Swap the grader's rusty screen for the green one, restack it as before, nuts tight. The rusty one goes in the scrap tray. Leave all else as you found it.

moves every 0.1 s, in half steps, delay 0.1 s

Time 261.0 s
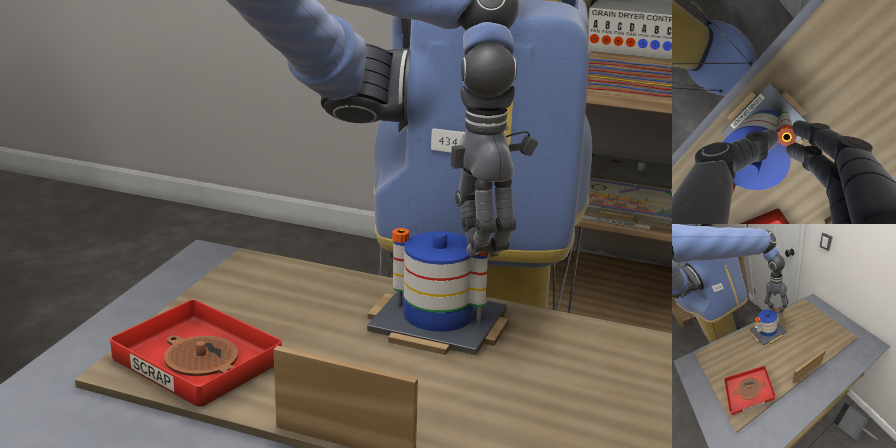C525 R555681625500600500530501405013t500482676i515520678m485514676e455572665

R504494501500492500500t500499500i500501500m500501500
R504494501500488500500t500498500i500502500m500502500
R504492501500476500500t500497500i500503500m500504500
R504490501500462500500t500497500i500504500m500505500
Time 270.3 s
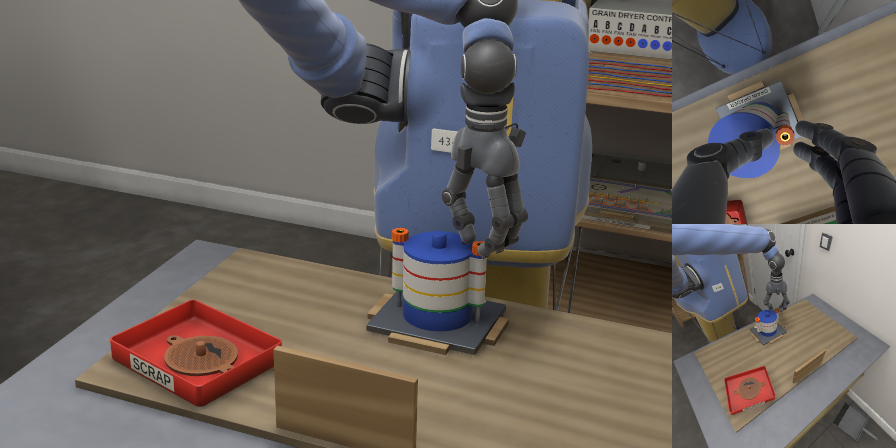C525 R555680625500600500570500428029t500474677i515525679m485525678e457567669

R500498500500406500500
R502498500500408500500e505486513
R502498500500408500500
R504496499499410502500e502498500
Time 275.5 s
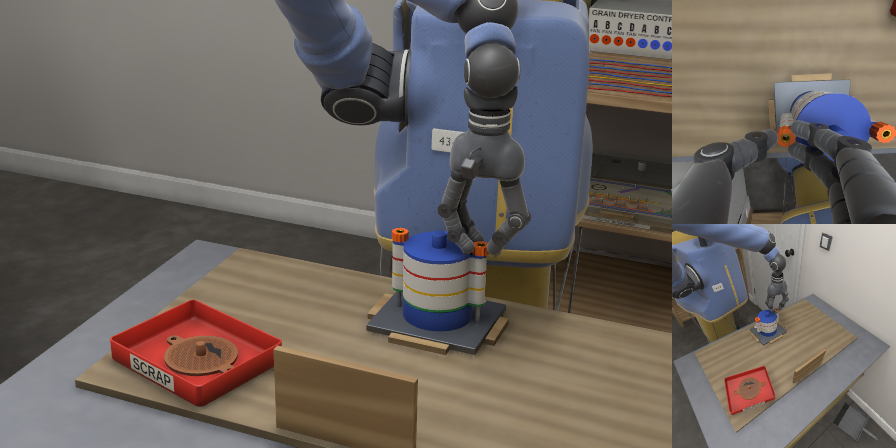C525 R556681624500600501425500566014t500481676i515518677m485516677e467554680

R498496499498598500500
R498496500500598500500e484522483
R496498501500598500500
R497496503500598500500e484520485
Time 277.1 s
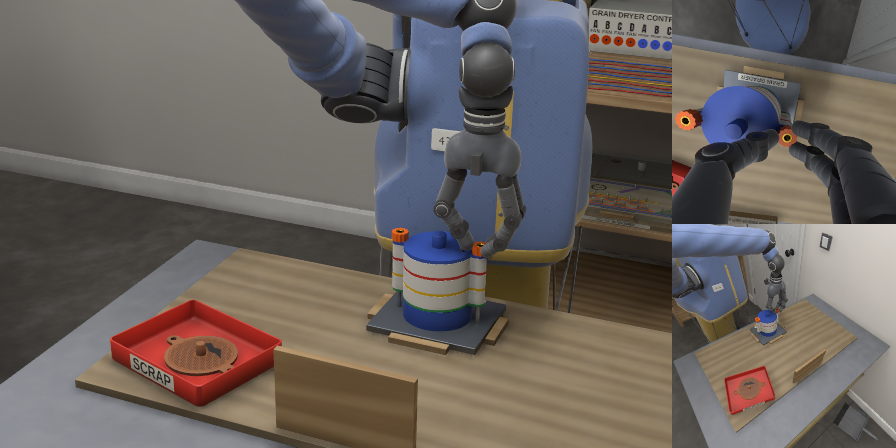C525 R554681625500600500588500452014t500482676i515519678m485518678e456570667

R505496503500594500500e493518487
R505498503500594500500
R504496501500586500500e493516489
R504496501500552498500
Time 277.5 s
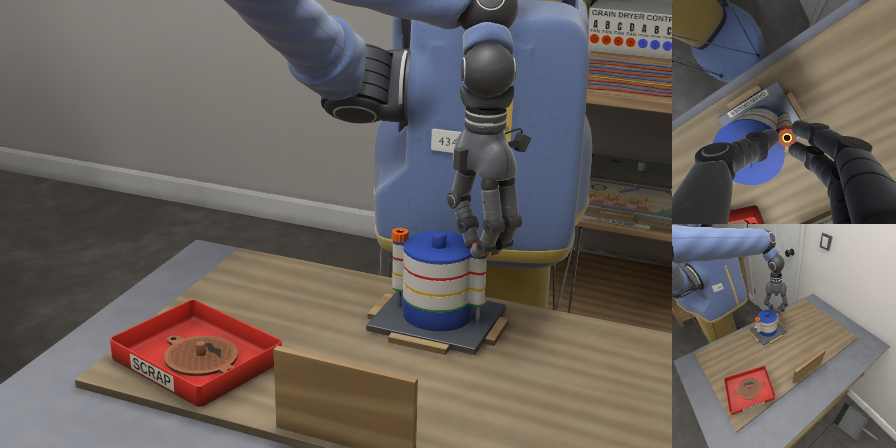C525 R555681625500600500543500410014t500482676i515519678m485517678e455573665

R502496501500518500500
hold
Rt500512496
Rt500509497i500491497m500493497
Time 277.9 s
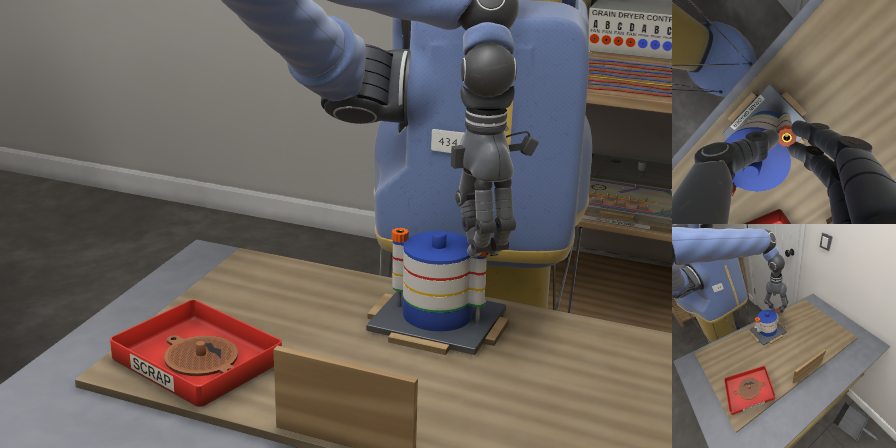C525 R555681625500600501529501404014t500482676i515519678m485517678e455574664

Rt500503499i500497499m500498499e499492506
R502496501498496500500t500498500i500502500m500502500e503482514
R502496501498492500500t500497500i500504501m500504501e506478515
R502496501500488500500t500496500i500504500m500505501e504480516
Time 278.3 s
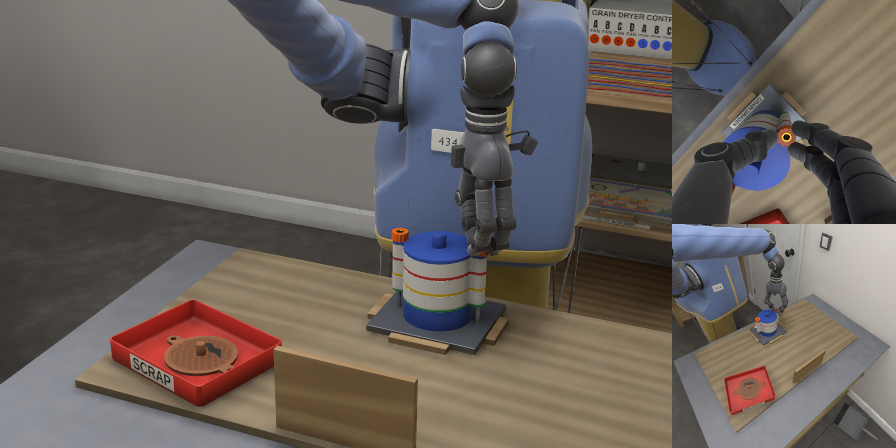C525 R555681625500600500531500405016t500480677i515520678m485517677e456571667

R502494501500478500500t500496500i500505500m500506500
R502492500500466500500t500494500i500507500m500509500
R500492500500440500500t500495500i500504500e501488512
R500496500500416500500m500504500e504482516
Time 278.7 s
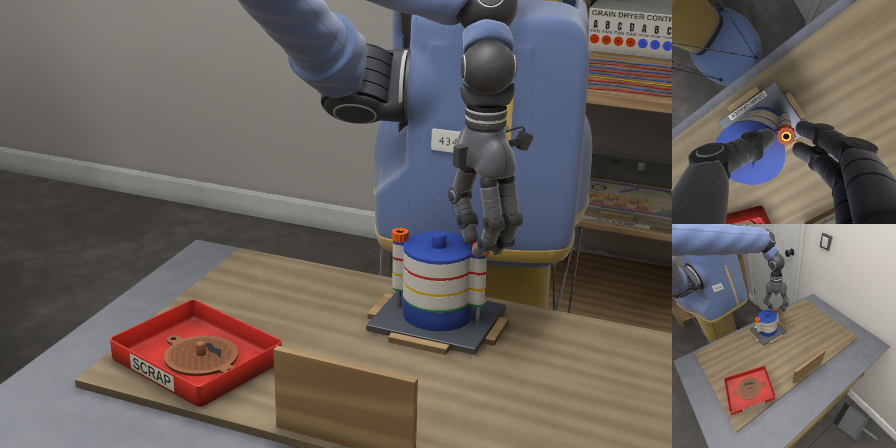C525 R554680625500600500557500418029t500474677i515526678m485525678e457567669

R502498501500408500500
R502498501500406502500e507486511
R502498500500408502500
R502496500500410500500
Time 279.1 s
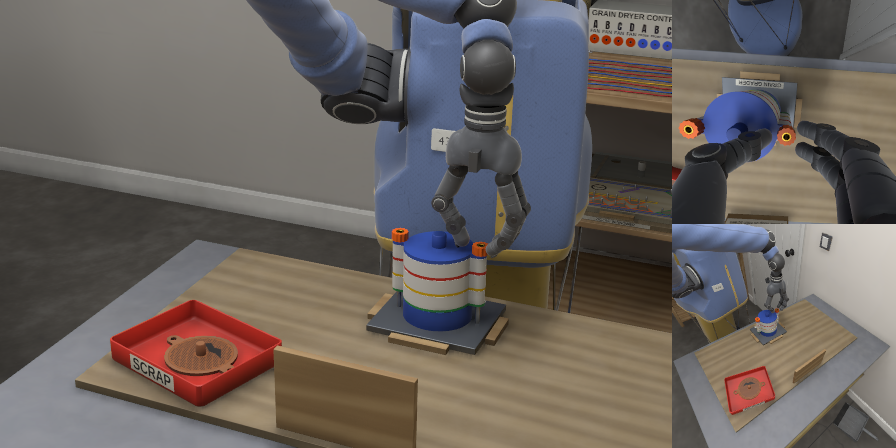C525 R554680625500600500594500467031t500473677i515526678m485526678e458564671

R502498500500412500500
R502498500500410500500
R502498500500408502500
R502498500499406502500e511486510
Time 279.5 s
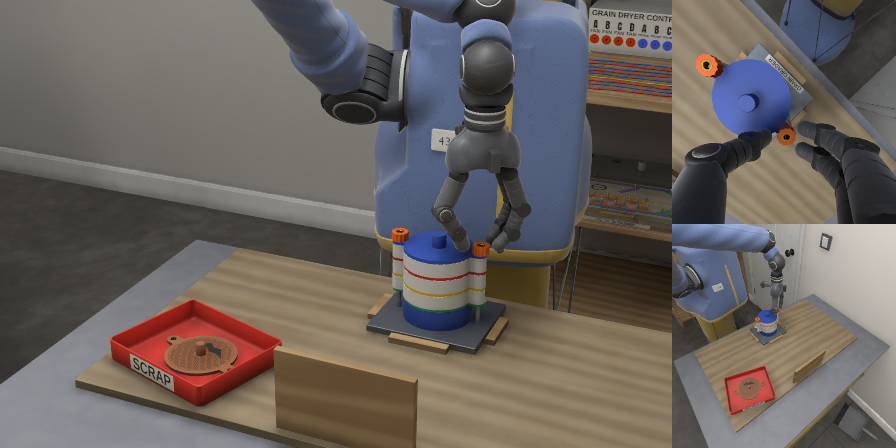C525 R554680624500600501590500543031t500473677i515526678m485526678e460562673

R504498499498406500500
R504498501500406500500e512484514
R504498501500406502500
R506496501500406500500e514482515
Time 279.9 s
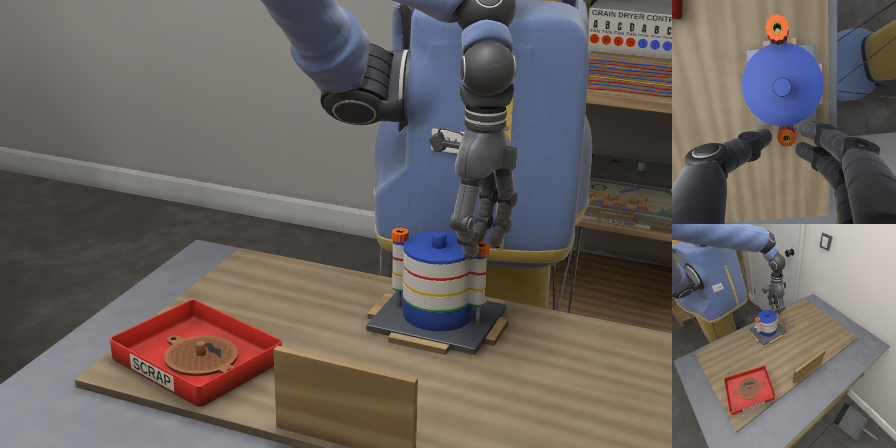C525 R555680624500600500539500592031t500473677i515526678m485526678e463557677

R504498501500408500500
R502498501500406500500e513484513
R505498503500406500500
R505498503500406500500e516482515
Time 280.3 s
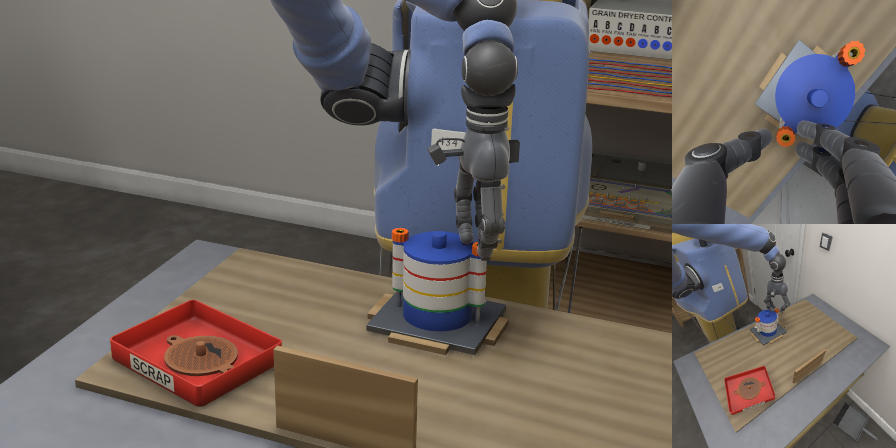C525 R555680624500600500469500595031t500473677i515526678m485526678e466553680

R503498503500404502500
R505496503498402500500
R505498503500400500500e514482517
R503498503500402500500
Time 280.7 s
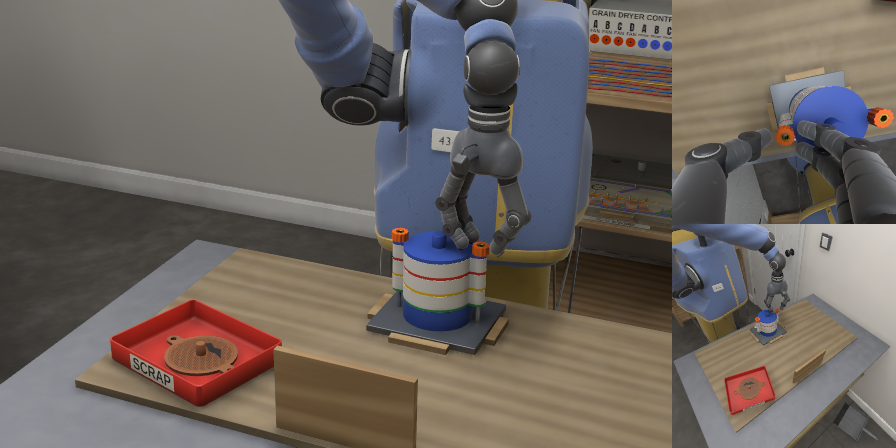C525 R555680624500600500412500548031t500473677i515526678m485526678e471549684

R503498503500402500500e519482518
R503498503500402500500
R503496503500402500500
R501498504500402500500e521482520
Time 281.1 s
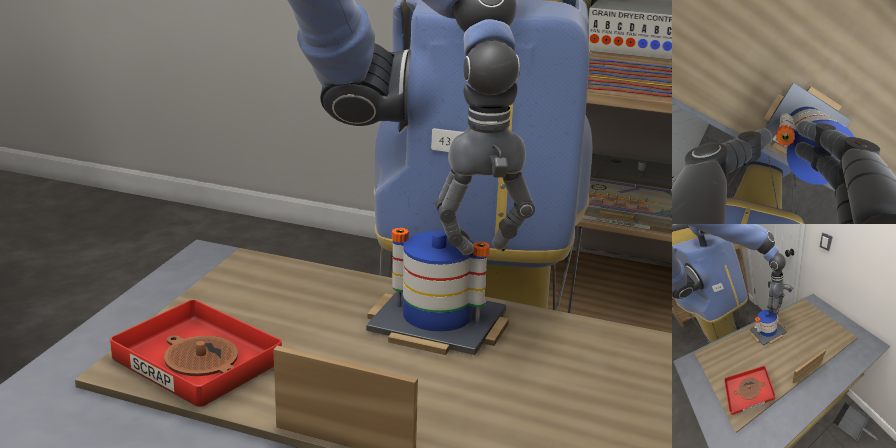C525 R556680625500600500401500485031t500473677i515526678m485526678e474545688

R501498504500402500500
R501498506500402500500
R499498504500402500500e523484519
R500498502500400500500
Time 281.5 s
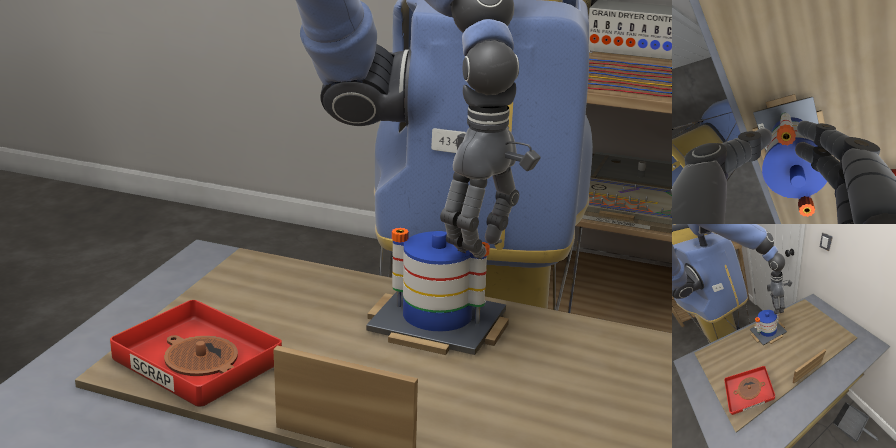C525 R555680625500600501438501421031t500473677i515526678m485526678e478541692

R500500502498422500500e512494505
R500504502498454500500e496506493
R500504502500478500500
hold
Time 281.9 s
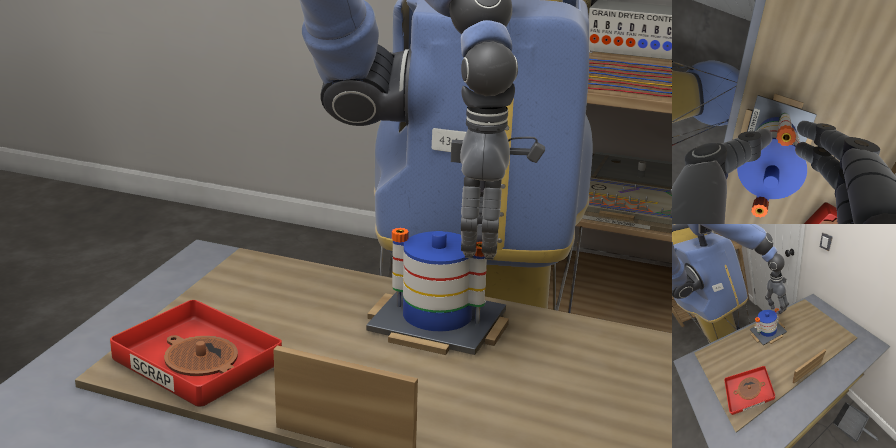C525 R555681625500600500485500401031t500473677i515526678m485526678e481539694

hold
hold
hold
Rt500505500i500495500m500496500
Rt500511500i500488500m500489500
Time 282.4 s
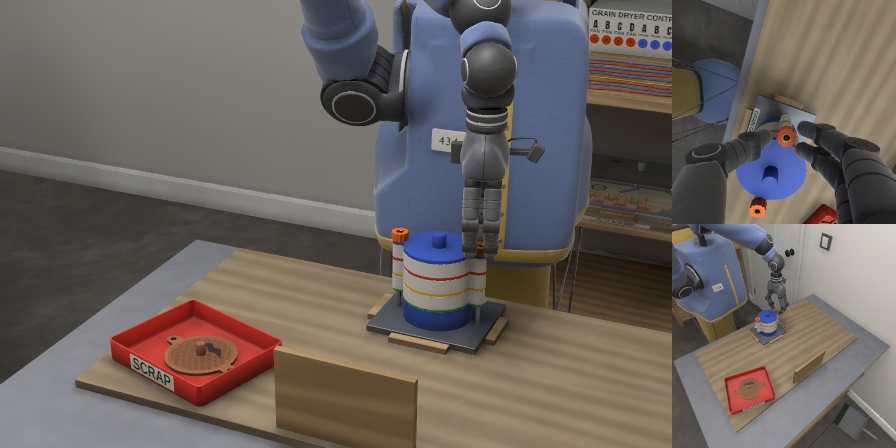C525 R555681625500600500485500401031t500473677i515526678m485526678e481539694

Rm500489500
Rt500504499i500497499m500497499
R502500501500502502500t500512495i500491496m500493497
R502500501t500522489i500484492m500486493
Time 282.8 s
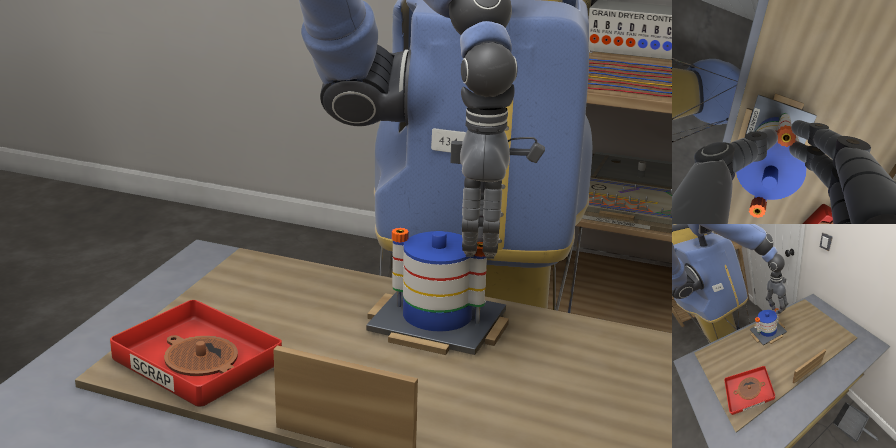C525 R555681625500600500485500401016t500480677i515519679m485519678e481539694

R502498501500504500500t500526486i500479491m500481492e487508489
R502496501500506500500e475516483
R502496500500512500500t500526487i500479491m500482493e472522476
R502496500500522500500t500523489i500481492m500484494
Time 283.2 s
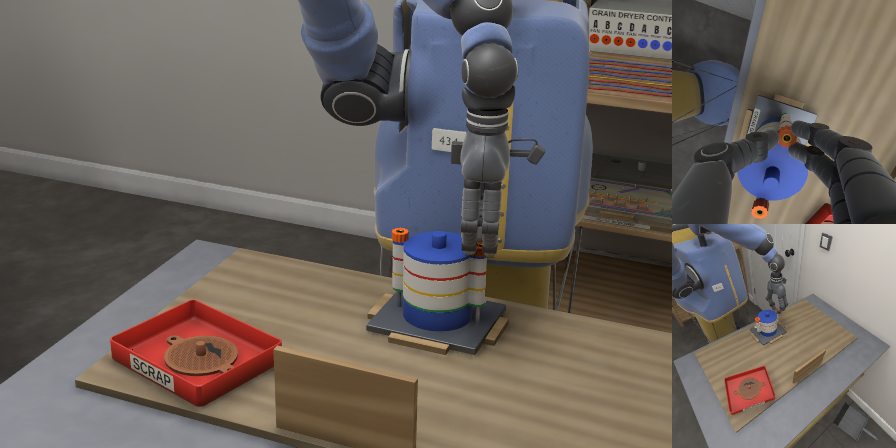C525 R555681626500600500482500402013t500483675i515518677m485517676e479541692

R502496500498536500500t500525487i500479491m500483493
R502496500498552500500
R504496499500572500500
R504496499500588500500
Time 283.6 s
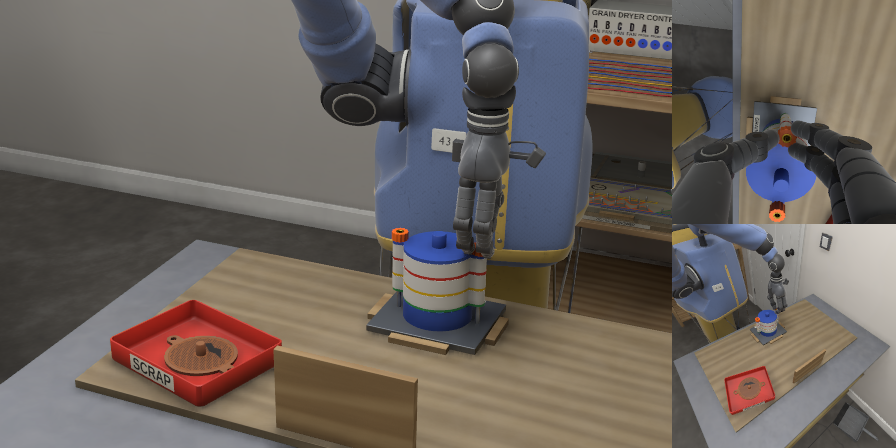C525 R555681625500600500450500413012t500482675i515518677m485516676e474545688

R501496498500594500500e481520480
R501496498500596500500
R501496498500598500500
R501496498500596500500e481518482
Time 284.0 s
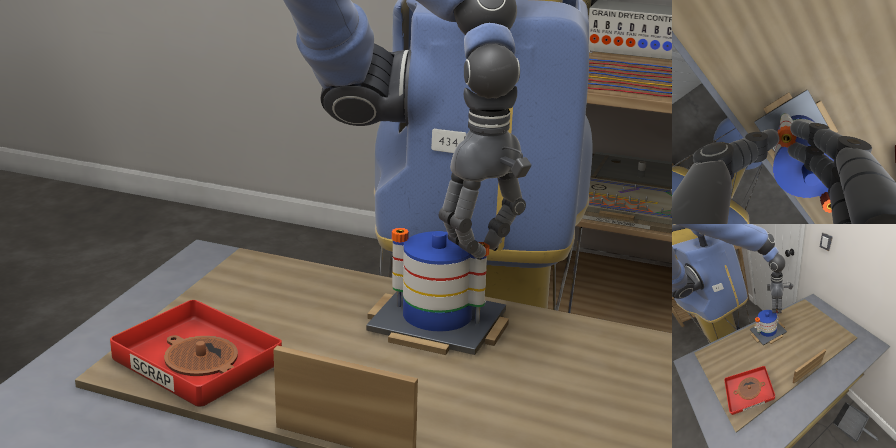C525 R556681625500600500409500458012t500482675i515518677m485516676e471548684

R500496498498596500500
R500496498498596500500
R498496499500596500500e481522482
R498496499500596500500
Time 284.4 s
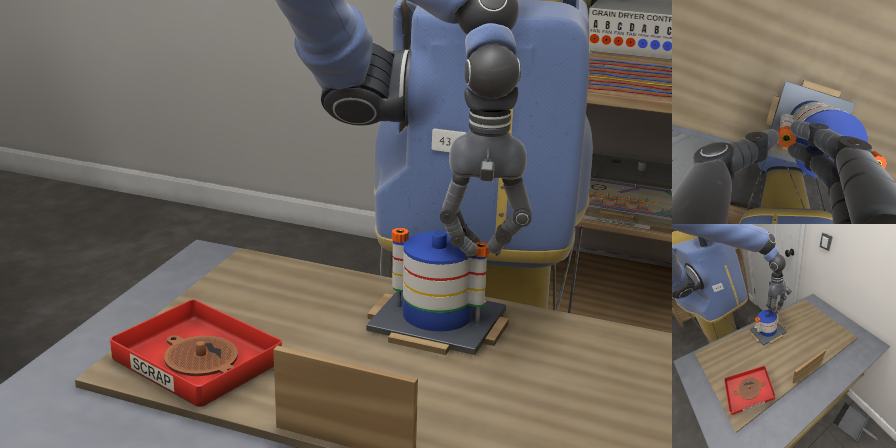C525 R556682625500600500404500529012t500482675i515517677m485516676e467553680

R498496499500598500500e484520483
R498494500500598500500
R496496501498596500500
R496496501498596500500e486518485
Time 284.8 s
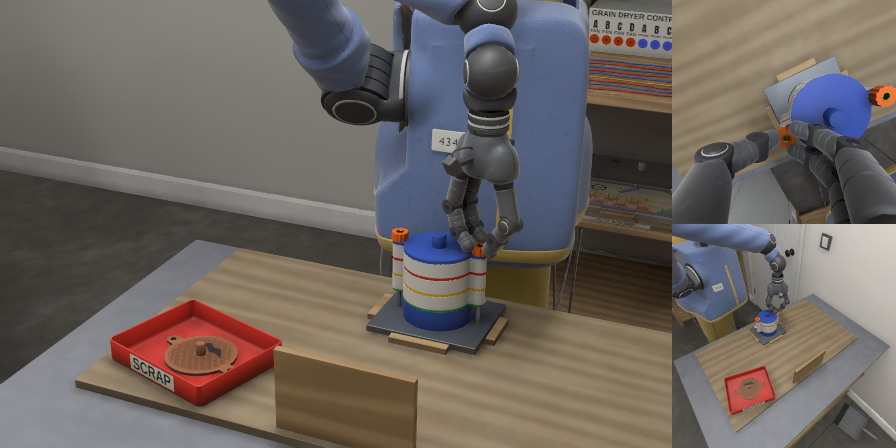C525 R556682624500600500456500590010t500484675i515516676m485515676e463559675

R497496503500594500500
R497496503500594500500m500483493
R497496503500596500500e488520486
R497496505500596500500
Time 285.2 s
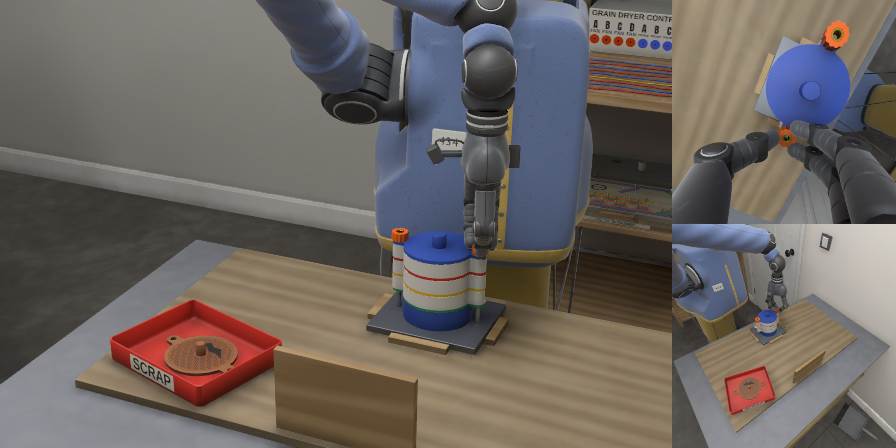C525 R555682624500600500526500597011t500483675i515517677m485516677e460563673

R499496504500594500500e490518486
R499496504502592500500e499502496
R499496506502590500500
R499496506500590500500e492514492
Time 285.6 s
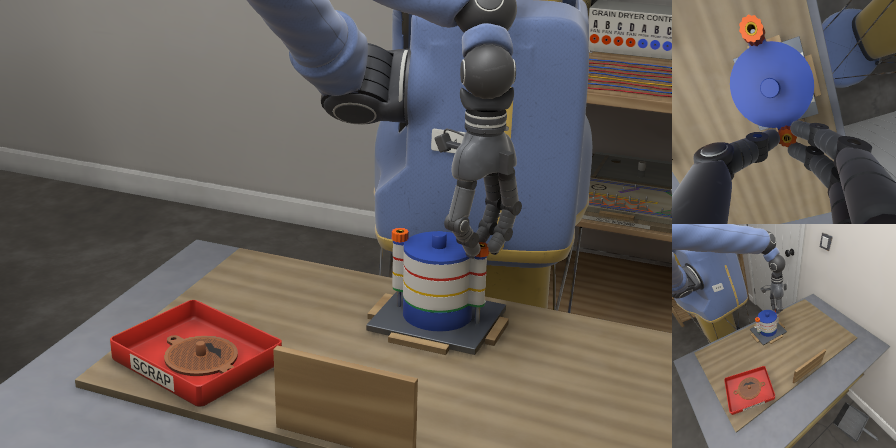C525 R555682624500600500577500563012t500483675i515518677m485516677e459564671

R499496504500590500500
R501496504500566500500
R501496504500530500500
Rt500524489m500482492
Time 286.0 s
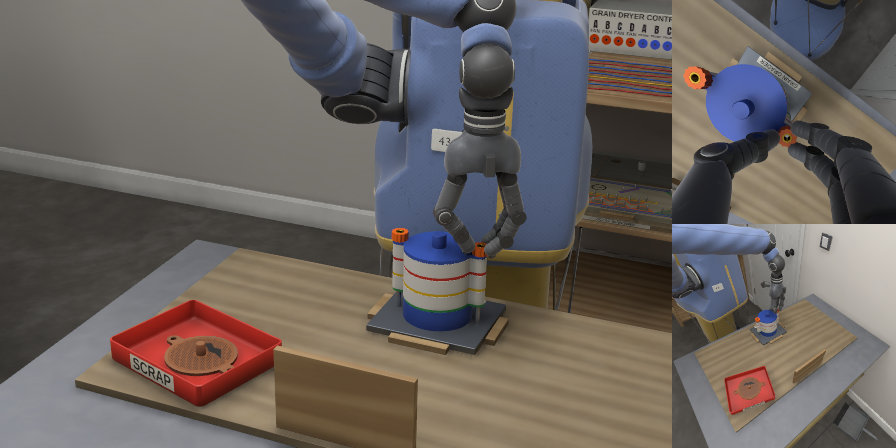C525 R554682624500600500600500507012t500483675i515518677m485516677e457567669

Rt500523490i500480492m500483493
Rt500524488i500479491m500481491
R502496501500510500500m500481492e500498502
R503496503500526500500
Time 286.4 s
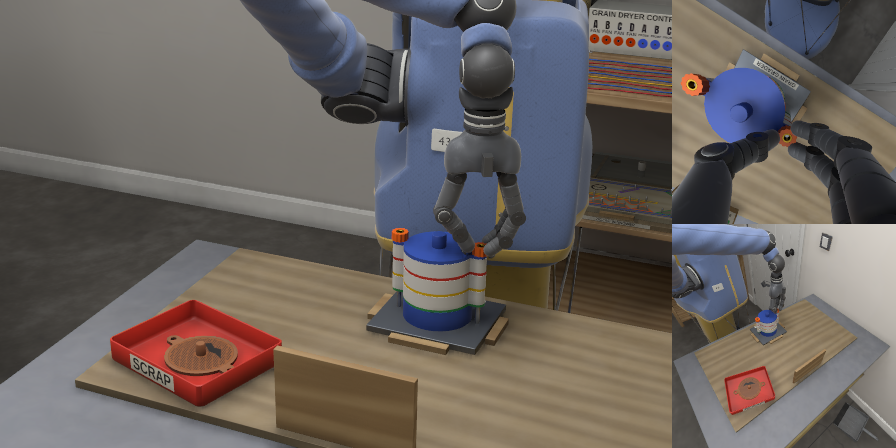C525 R554682624500600500600500501012t500483675i515518677m485516677e457567669

R503496503500546500500t500521490i500481492m500484493
R503498503500562500500t500517492i500484494m500487494
R503498503500570500500t500519492i500483494m500486494e492514492
R503496503500572500500t500517493i500485494m500488495
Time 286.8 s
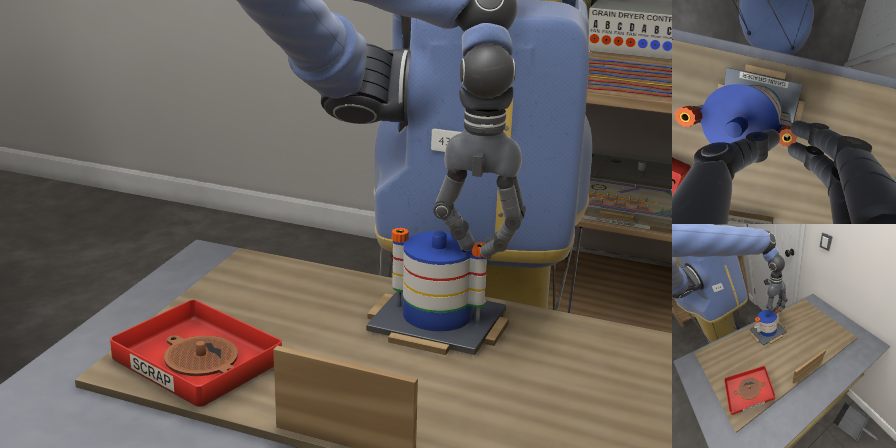C525 R554682625500600500591500459012t500483675i515518677m485516677e456569668

R503496503500552500500
R502498501500522500500
hold
Rt500519491i500483493m500486494
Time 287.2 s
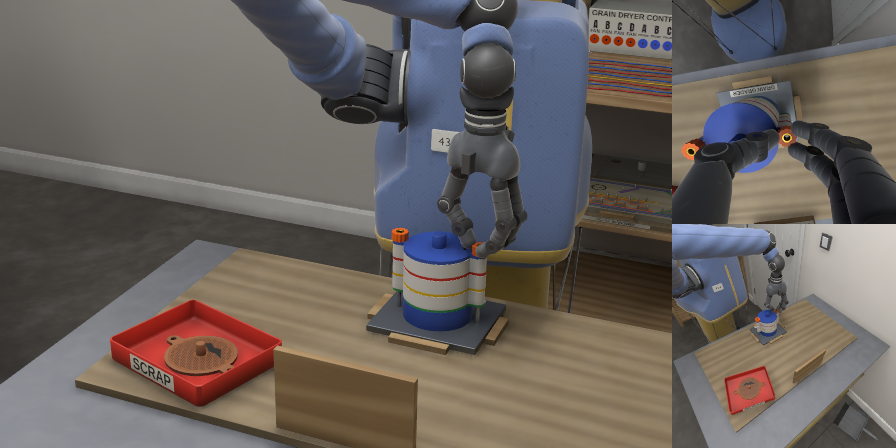C525 R554682625500600501579501439012t500483675i515518677m485516677e456571667

Rt500523489i500480492m500483493
R502496501500510500500t500525488i500478491m500481492
R502496501498526500500
R502498501498548500500e493506496
R502496501500568498500
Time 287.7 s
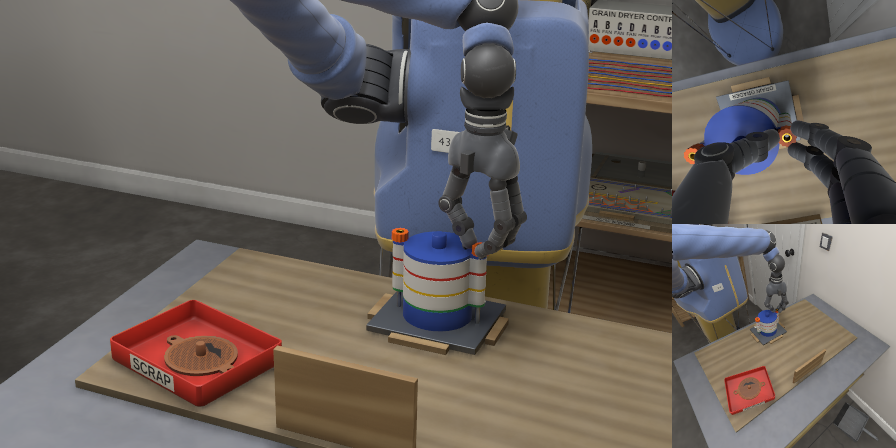C525 R554682625499600500570501428012t500483675i515518677m485516677e456571666

R504496501500576498500e502490510
R504498501500578500500e508480515
R504496501498556500500
R502496500498526500500t500522490i500481492m500484493
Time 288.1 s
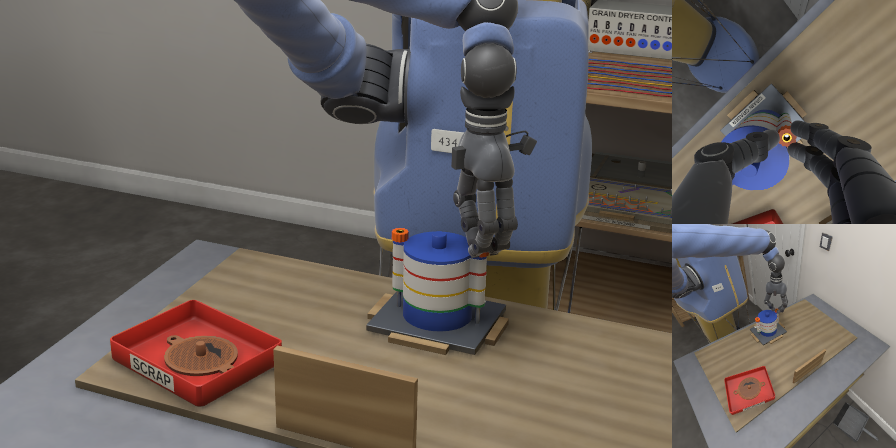C525 R555681626500600501522501403012t500483675i515518677m485516677e457570667

Rt500519491i500484493m500487494
Rt500522490i500481492m500484493
Ri500482493
R502496500500498500500t500510496i500492497m500493497
Rt500499500i500501500m500501500
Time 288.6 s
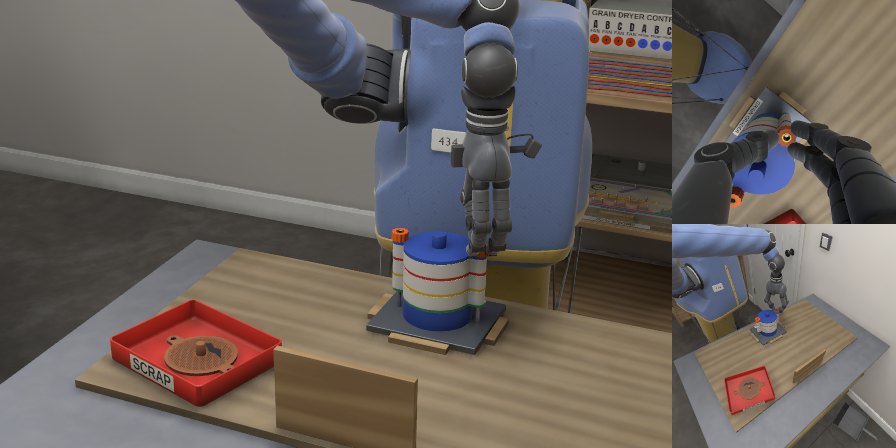C525 R555681625499600500517501401012t500482676i515518677m485516677e457570667

R500498500498494500500t500498500i500502500m500502500
R500498502498490500500t500498500i500503500m500503500
R500494502500482500500t500497500i500504500m500504500
R502488500500470500500t500494500i500506500m500508500e498490511
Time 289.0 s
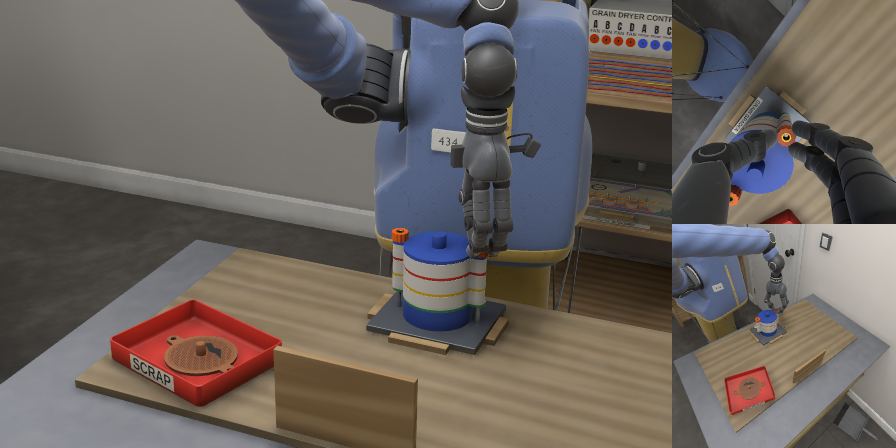C525 R555681625500600500521500402016t500480676i515520678m485517677e456570667

R502490500500448500500t500494500i500507500m500509501e503484514
R500494502500422500500i500504500m500506501e503486512
R500498502500410500500t500498501
R500498500500408502500e505486513
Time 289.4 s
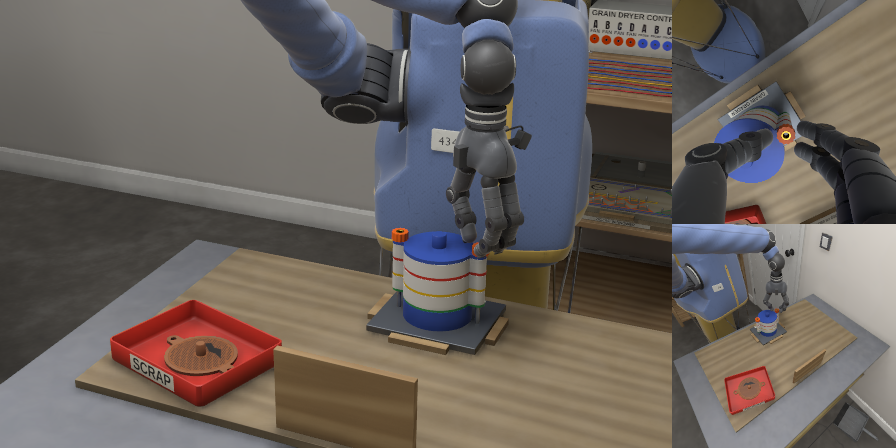C525 R555680625500600500557500418030t500474676i515526678m485526678e457567670

R502498500500408502500
R502496501500408500500e507484513
R502498500500408500500
R502498500500406500500e509484512
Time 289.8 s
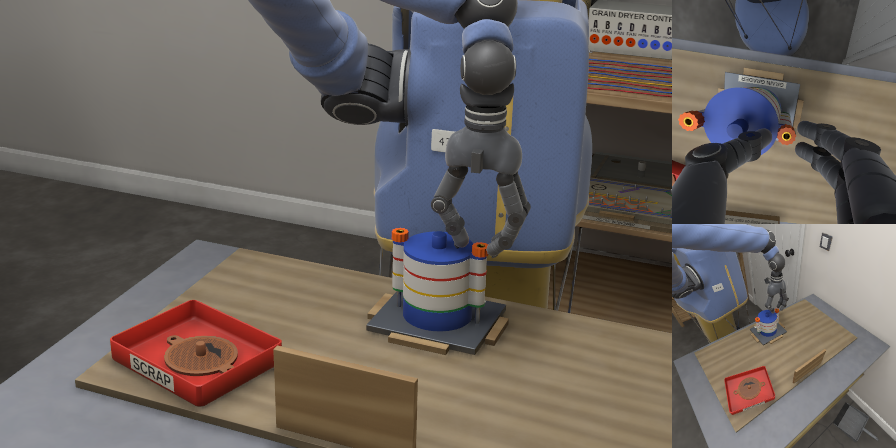C525 R554680625500600500599500483031t500473677i515527678m485526678e459562673

R502500500500402500500
R504496499498402500500e512482516
R504498499499404502500
R504498501500402502500e515482513
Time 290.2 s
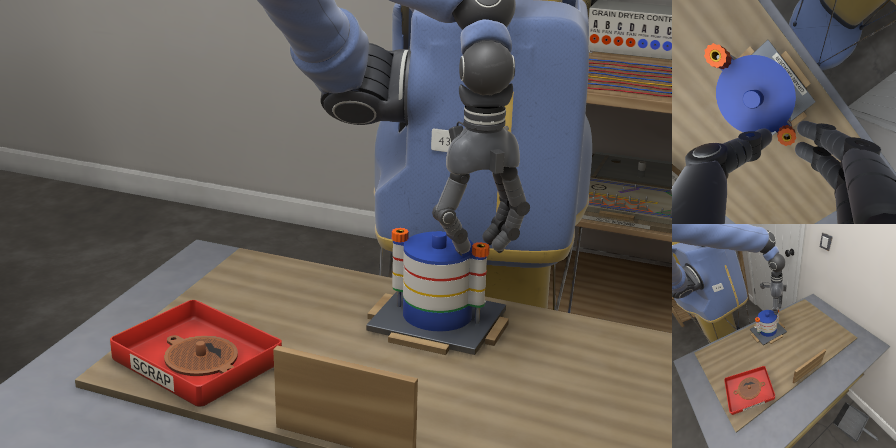C525 R554680624500600500589500546031t500473677i515527678m485526678e461559676

R504498501500402500500
R504496501500404500500e512482516
R504498501500402500500
R504498501500402500500e518480516
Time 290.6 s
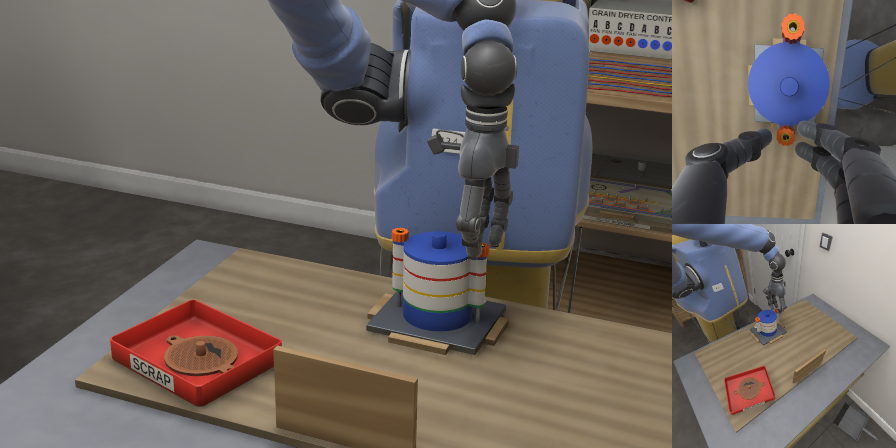C525 R555680624500600500525500597031t500473677i515527678m485526678e466554680

R504500501500418502500
R504504501498448500500
R502506501500476500500
R500502502500492500500
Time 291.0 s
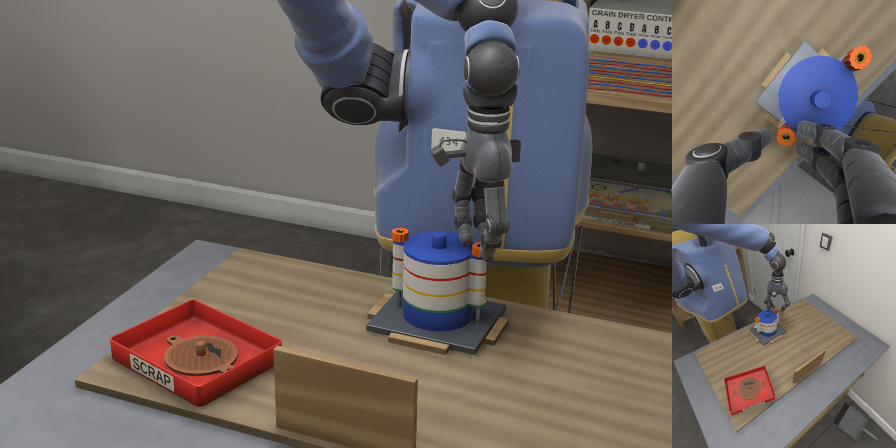C525 R555681624500600500476500597031t500473677i515527678m485526678e469551682

hold
R502498501
hold
R502498501t500508499i500493500m500493500
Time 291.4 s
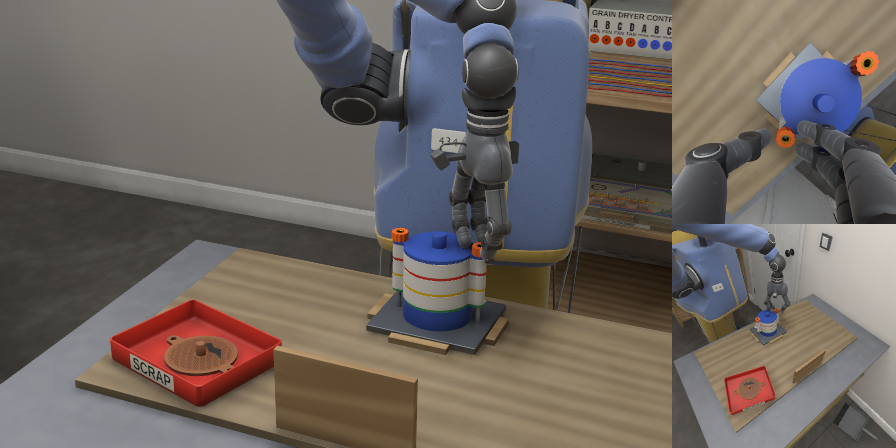C525 R555681624500600500472500596031t500473677i515527678m485526678e469551682

R505498503t500511499i500489500m500488500
R507498502t500505500i500489500
R504498501500502500500t500499500i500495500m500495500
Rt500504499i500498499m500497499
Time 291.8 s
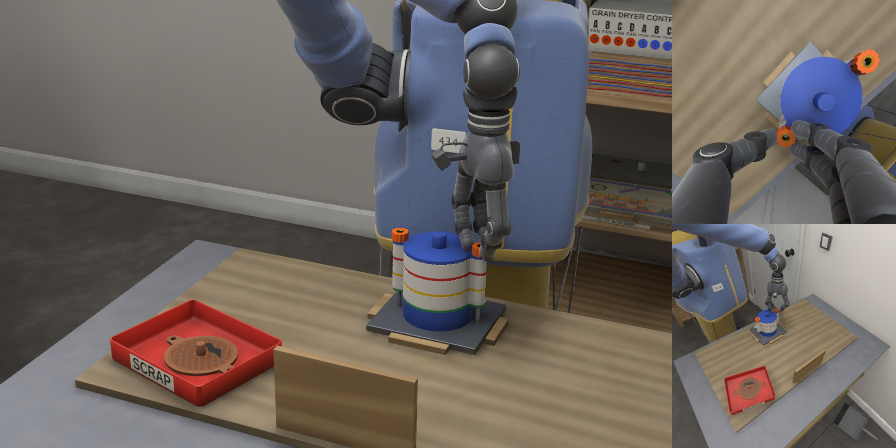C525 R555681624500600500472500596017t500479677i515519678m485518679e469551681

R504498501500502500500t500516494i500490496m500489496
Rt500526489i500483493m500482492
R502498501500504500500t500528486i500479491m500478490
R502498501500508500500t500527486i500478490m500478490
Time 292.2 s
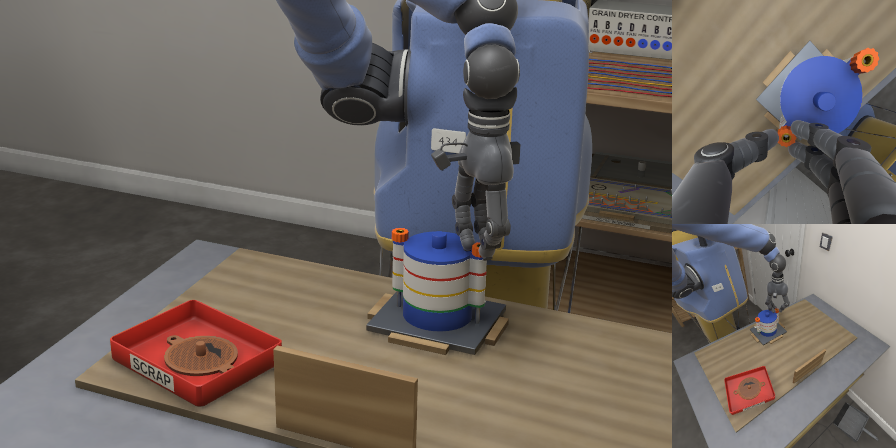C525 R556681624500600500474500597013t500482676i515518678m485517678e469551681

R503498503500516500500
R503496503500528500500t500526487
R501496504500542500500i500478491e492508494
R501496504500554500500
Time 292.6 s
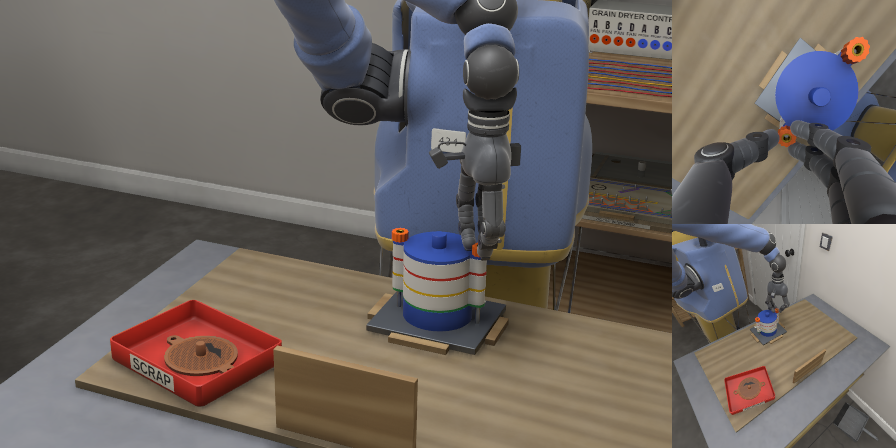C525 R555681624500600500490500600012t500482676i515517678m485517678e468553680

R501496504500562500500
R501496504500566500500e487516489
R501496504500566500500
R503496503500554500500
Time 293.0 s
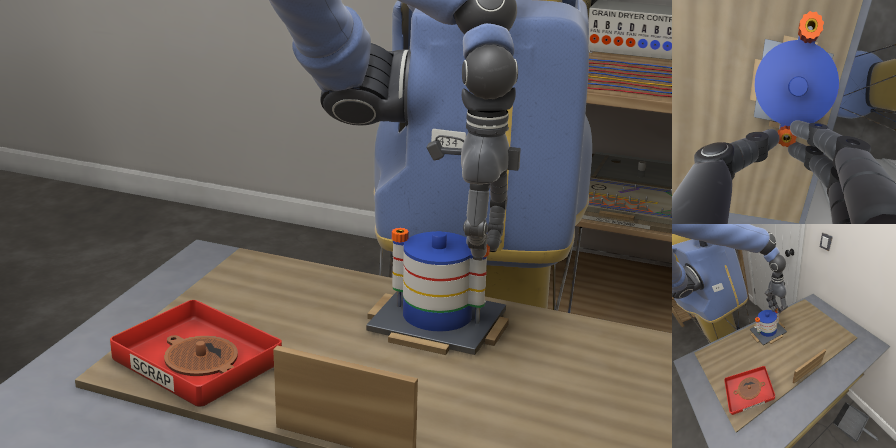C525 R555681624500600500536500593012t500482676i515517677m485516678e465555679

R503498503500528500500
R505498503500510500500
Ri500481492m500477490
hold
R505498503500510500500
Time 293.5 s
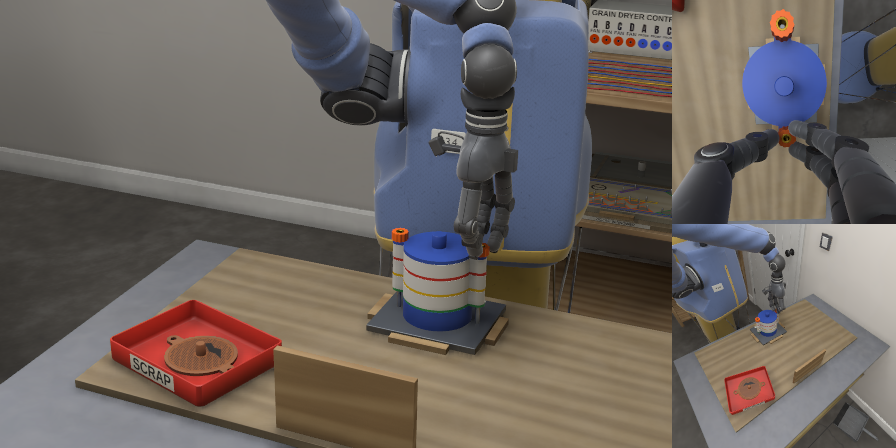C525 R555681624500600500551500586012t500482676i515515677m485517678e464557677

R505498503500526500500e497504497
R505498503500542500500
R505498503500556500500i500483492
R504498501502552500500i500485493
